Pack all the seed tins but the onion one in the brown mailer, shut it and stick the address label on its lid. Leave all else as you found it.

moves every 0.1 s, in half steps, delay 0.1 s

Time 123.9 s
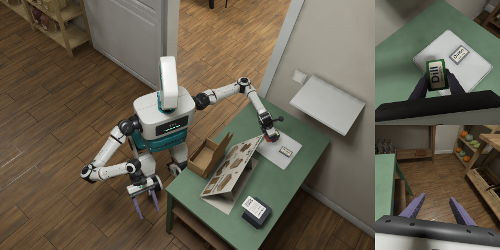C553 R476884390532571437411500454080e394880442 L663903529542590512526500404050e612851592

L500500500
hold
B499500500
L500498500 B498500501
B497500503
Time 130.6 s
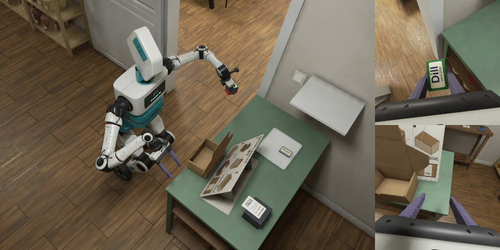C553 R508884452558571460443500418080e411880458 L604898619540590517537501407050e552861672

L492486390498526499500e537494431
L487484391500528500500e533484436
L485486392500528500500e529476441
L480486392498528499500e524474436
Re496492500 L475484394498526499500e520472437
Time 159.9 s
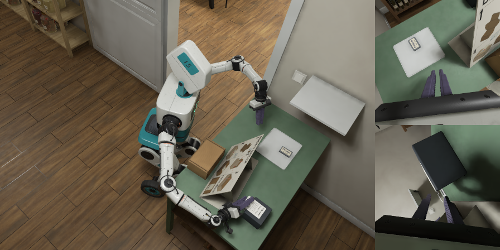C553 R611896421580518558453579540043e496866422 L637878538516594469411500454013e603835627

hold
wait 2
R500500500500500500460
R500500500500500500460
R500500500500500500460
R500500500500500500463
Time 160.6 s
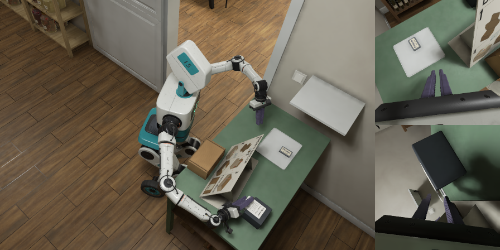C553 R611896421580518558453579540026e496866422 L637878538516594469411500454013e603835627

hold
R502522496
R502514496
R504498495
R504480495
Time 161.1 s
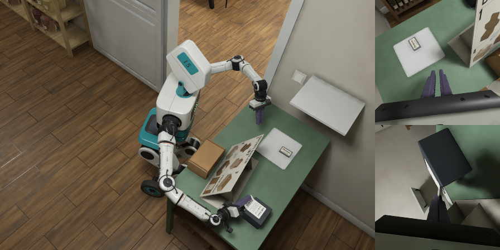C553 R611892421579517558454580539000e496866422 L637878538516594469411500454013e603836627

R508460492
R508450490501502503500
R508450490503502503500
R503448482503502503500
R490444468503500503500
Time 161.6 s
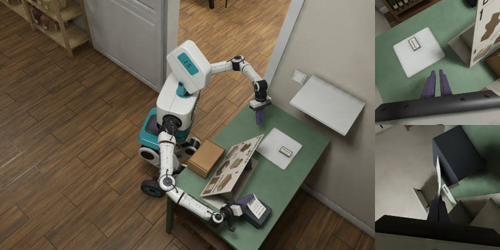C553 R613881419580518558452578541000e497862421 L637878538516594469411500454013e603835627

R472448454
R455456442
R452468443
R462478456
R478488474
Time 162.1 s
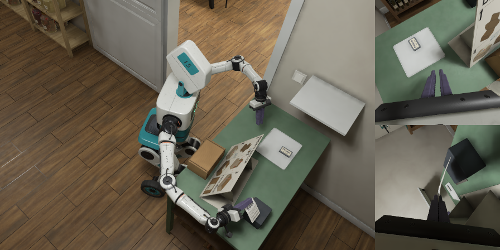C553 R603870405579519558451577542000e499859421 L637878538516594469411500454013e603835627

hold
R498500499
hold
hold
B496500497
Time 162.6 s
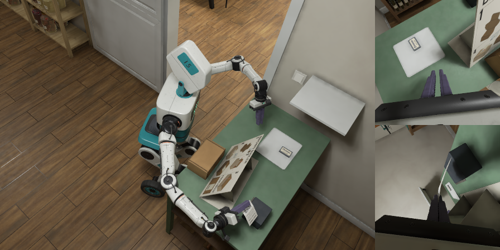C553 R601868403579519558451577542000e499859421 L637878538516594469411500454013e603835627

B486500488
B472501476
R494496498 L496496498 B459501465
R494496498 B449502456
B443502451
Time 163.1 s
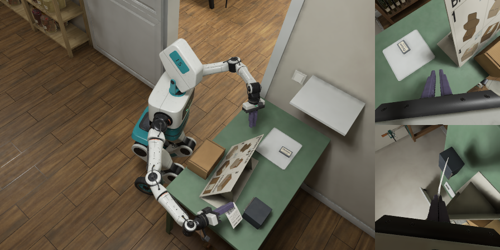C553 R562869398586519548457577547000e469859428 L614878528512594468406500465013e594835621

L498500499 B441503449
B443503450
B448503454
B456502461
B468501471
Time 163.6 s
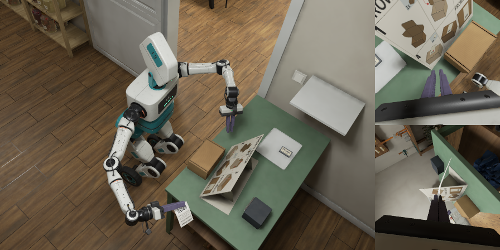C553 R510868400592519533465577554000e418859447 L582878519507594466402500480013e575835614

L502502501 B482500484
R506504500 L504502502
hold
hold
L500500500
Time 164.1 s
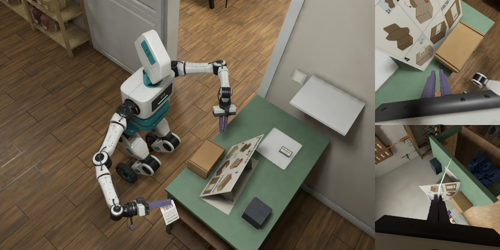C553 R502869401593519531466577555000e411859450 L577878519506594466401500483013e573835614

hold
hold
R512498524500496500500
R526496552500494500500
R536496574500490500500
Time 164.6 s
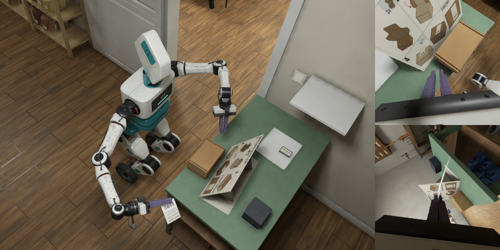C553 R506868409592519534465577553000e407859451 L577878519506594466401500483013e573835614

R540494586502488501500
R542494591502488501500
R543494594502488501500
R543494594502488501500
R544494592500488500500 L499500497
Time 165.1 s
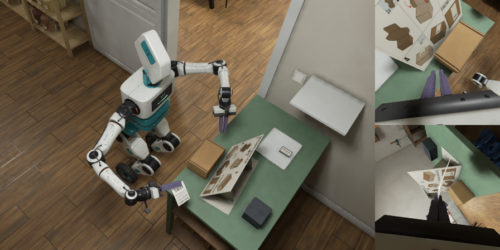C553 R517867432588519543459576551000e401858453 L577878519506594466401500483013e573835614

R544496592500488500500 L497498486
R546496593502486501500 L494496474
R547498591502486501500 L494494467
R549498590500488500500 L494494467500498500500
R550500588500488500500e532502490 L494496467
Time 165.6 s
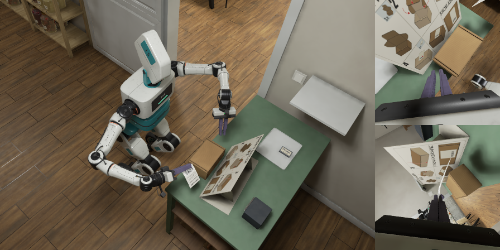C553 R531866460582519555452575545000e406860452 L576877511506594467402500482013e571834607

R552502589500488500500 L494496467
R553504587502488501500 L494494467
R553506585502488501500 L494494472
R553506581499488502500 L496498483
R549506575499490502500
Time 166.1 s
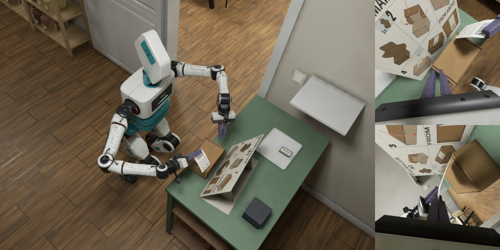C553 R544867481575520563447575540000e420862449 L574876504506594467402500482013e568833599

R539504557500492500500
R527504539
R514502519500498500500
hold
hold
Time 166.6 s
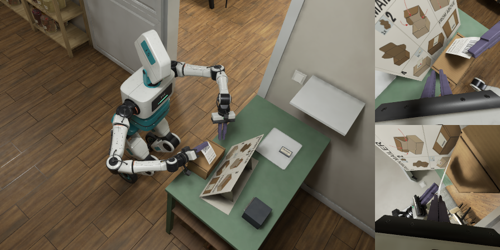C553 R551868490572520566445574538000e428863448 L574876504506594466402500482013e568833599

hold
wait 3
R503502499
hold
hold
hold
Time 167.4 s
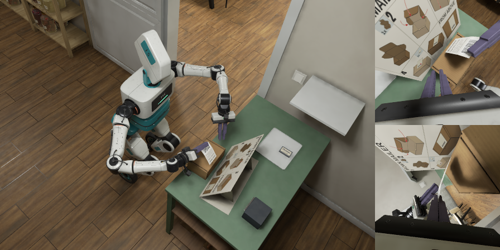C553 R551868490572520566445574538000e428863448 L574876504506594466402500482013e568833600

R502516501
R504534502
R496538505
R487536510 L498500495
R484534513 L487508473
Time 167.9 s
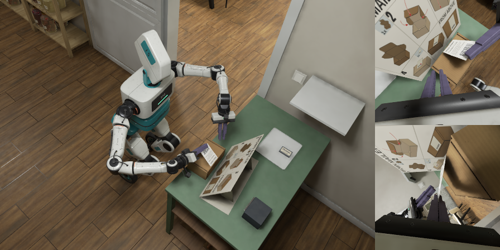C553 R550876492572520566445575538000e426866449 L574876503506594466402500482013e568833599

R482534512 L477516445
R483536510 L468524422
R485538509 L462530410
R489536506 L461534412
R491532505 L466538421
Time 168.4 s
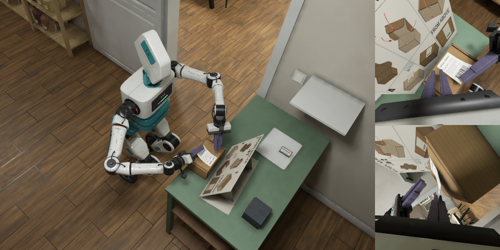C553 R546885494572520566445574538000e422870450 L565883484505594467402499482013e558835580

R494520504 L476540444
L483540467
L492536484
L496532490
L498518495
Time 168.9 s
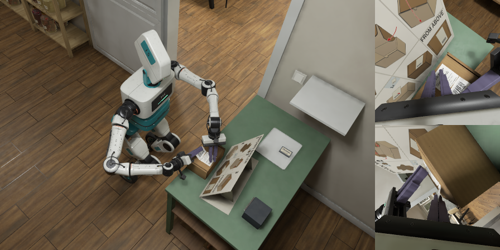C553 R545888494572520566445575538000e421871450 L561892475506594466402500482013e553840572

L497512497
L497512497500500500500
hold
hold
R500500500502500501513
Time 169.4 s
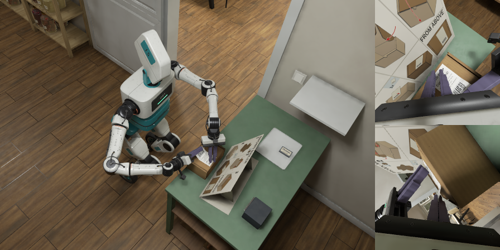C553 R545888494572519566445575538000e421871450 L561893475507594466402501482013e553840572

hold
hold
hold
hold
hold
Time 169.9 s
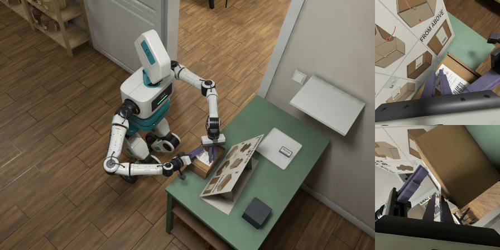C553 R545888495572519566445574538013e421871450 L561892475507594466402501482013e553840572

R498500499
R485498511 L499510497
R467496523 L499506497
R456494527
R456498527498500499500
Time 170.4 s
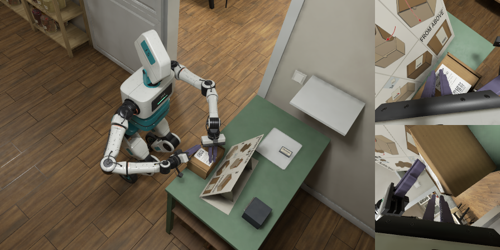C553 R539887499573519566445574539013e415869450 L561892475507594467402501482013e553840572

R469518513494498493500
R480540496492498488500
R490552487491500485500
R495552485491500485500
R502544484494500489500
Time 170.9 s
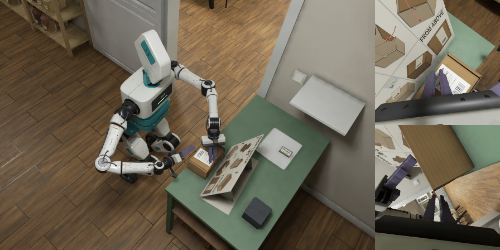C553 R533898498574516565454583532013e409872453 L561892475507594466402501482013e553840572

R507532483495500491500 L496506498
R506516490 L481506509
L463508521
L452508532
R503502497 L448508537
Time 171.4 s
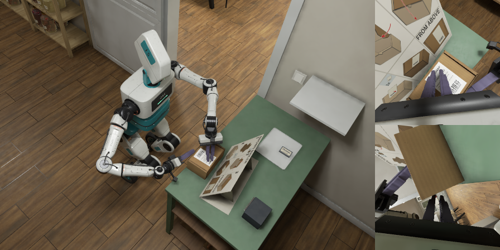C553 R534901497575515565457585530013e410875453 L554893480507594466402501482013e557839576

L449508535
L451506534
L457506530
L466506525
L479504515
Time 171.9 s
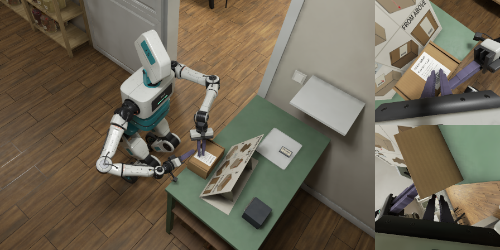C553 R534901497575515565456585530013e410875453 L544893487507594465402501482013e560838582

hold
hold
L499506502
L500508500
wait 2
R473492497500500500540 L502482501502500501540
R444480494500500500540 L507456505502500501540
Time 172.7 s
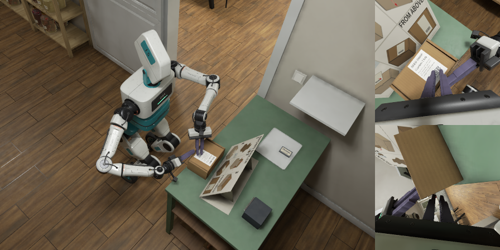C553 R534901497575515565456585530013e408874453 L543893488507594466402500482013e560837582

R430464475500500500540 L519436521500500500540
R432450454500500500540 L534436542500500500540
R438446442500498500540 L544446560500500500540
R445446440500498500528 L549458570500500500540
R458456450 L549464568500500500527
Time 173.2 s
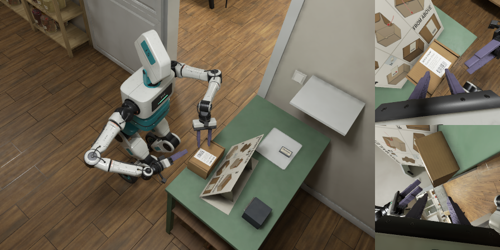C553 R516889486575516564456585530079e393859457 L551878498507594466402500482053e565831594

R472468464 L545470564
R486484481 L534476549
L523482533
R500500500 L510492517
hold
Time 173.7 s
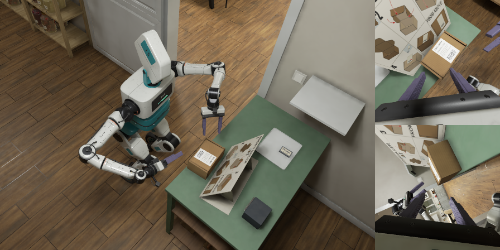C553 R511883480575516564456585530080e390855458 L560871512506594466402500482080e569830605

hold
L501500498
hold
hold
hold
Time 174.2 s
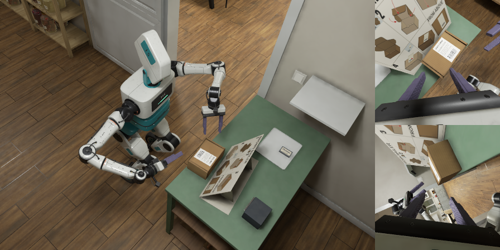C553 R511883480575516565456585530080e390855458 L560871512506594466402500482080e569830605

hold
hold
hold
hold
hold
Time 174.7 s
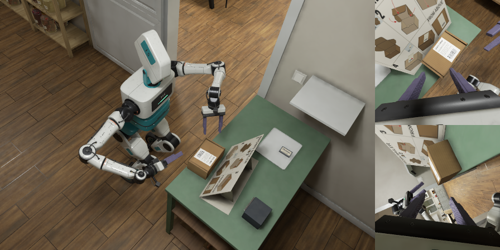C553 R511883480575516565456585530080e390856458 L560871512506594466402500482080e569830605

hold
hold
hold
hold
hold
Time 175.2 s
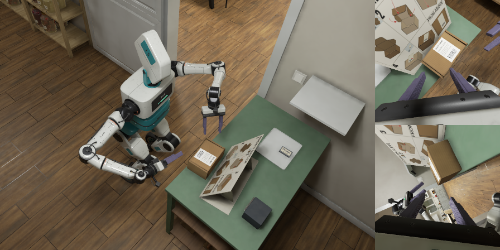C553 R511883480575516565456585530080e390856458 L560871512506594466402500482080e569830605

done
